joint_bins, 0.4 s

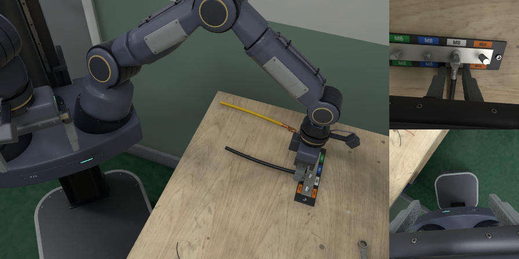R joints -45 23 -2 83 -14 88 45, 378 3 303, 0 0 -100, 0 -100 0, 110. L joints 37 39 -12 72 -2 56 0, 436 565 20, 5 -8 -100, 70 -70 9, 26. Torso joints 516. Camera 842 101 796, -62 26 -74, 39 92 0

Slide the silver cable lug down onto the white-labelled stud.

128 128 128 128 128 128 128 255 127 125 128 128 128 131 128 60 128
